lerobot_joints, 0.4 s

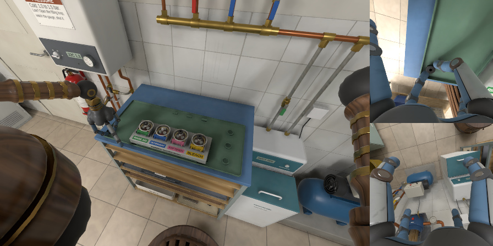R joints 1 96 83 95 -96 -96 -130, 516 -704 260, 0 0 -100, 84 54 0, 195, tips 0 -110 179, 109 0 179, 0 109 179, -109 0 179. L joints 87 100 -117 109 -89 61 -11, 498 602 23, 0 0 -100, 87 -50 0, 25, tips 0 21 179, 146 0 158, 0 -23 179, -145 0 158. Torso joints 348. Base. Camera 110 26 710, 63 21 -75, 32 -95 0
{"right_j1.pos": 1.4, "right_j2.pos": 95.5, "right_j3.pos": 83.1, "right_j4.pos": 95.3, "right_j5.pos": -96.1, "right_j6.pos": -96.3, "right_j7.pos": -130.2, "right_grip.pos": 100, "right_thumb_x.pos": 0.0, "right_thumb_y.pos": -109.6, "right_thumb_z.pos": 178.9, "right_index_x.pos": 109.4, "right_index_y.pos": 0.0, "right_index_z.pos": 179.0, "right_middle_x.pos": 0.0, "right_middle_y.pos": 109.4, "right_middle_z.pos": 179.0, "right_ring_x.pos": -109.4, "right_ring_y.pos": 0.0, "right_ring_z.pos": 179.0, "left_j1.pos": 87.2, "left_j2.pos": 100.1, "left_j3.pos": -117.1, "left_j4.pos": 109.3, "left_j5.pos": -88.8, "left_j6.pos": 61.1, "left_j7.pos": -10.8, "left_grip.pos": 13, "left_thumb_x.pos": 0.0, "left_thumb_y.pos": 21.0, "left_thumb_z.pos": 178.6, "left_index_x.pos": 145.6, "left_index_y.pos": 0.0, "left_index_z.pos": 157.6, "left_middle_x.pos": 0.2, "left_middle_y.pos": -23.4, "left_middle_z.pos": 178.9, "left_ring_x.pos": -145.4, "left_ring_y.pos": 0.0, "left_ring_z.pos": 157.8, "t1.pos": 348.2, "forward.pos": 0.0, "left.pos": 0.0, "turn_left.pos": 0.0}

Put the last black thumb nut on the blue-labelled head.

{"right_j1.pos": 1.4, "right_j2.pos": 95.5, "right_j3.pos": 83.1, "right_j4.pos": 95.2, "right_j5.pos": -96.1, "right_j6.pos": -96.3, "right_j7.pos": -130.1, "right_grip.pos": 100, "right_thumb_x.pos": 0.0, "right_thumb_y.pos": -109.6, "right_thumb_z.pos": 178.9, "right_index_x.pos": 109.4, "right_index_y.pos": 0.0, "right_index_z.pos": 179.0, "right_middle_x.pos": 0.0, "right_middle_y.pos": 109.4, "right_middle_z.pos": 179.0, "right_ring_x.pos": -109.4, "right_ring_y.pos": 0.0, "right_ring_z.pos": 179.0, "left_j1.pos": 87.1, "left_j2.pos": 100.0, "left_j3.pos": -117.2, "left_j4.pos": 109.2, "left_j5.pos": -88.9, "left_j6.pos": 61.1, "left_j7.pos": -10.7, "left_grip.pos": 3, "left_thumb_x.pos": 0.0, "left_thumb_y.pos": 14.4, "left_thumb_z.pos": 175.9, "left_index_x.pos": 141.6, "left_index_y.pos": 0.0, "left_index_z.pos": 161.6, "left_middle_x.pos": 0.3, "left_middle_y.pos": -13.4, "left_middle_z.pos": 174.6, "left_ring_x.pos": -141.4, "left_ring_y.pos": 0.0, "left_ring_z.pos": 161.8, "t1.pos": 348.1, "forward.pos": 0.1, "left.pos": 0.0, "turn_left.pos": 0.0}
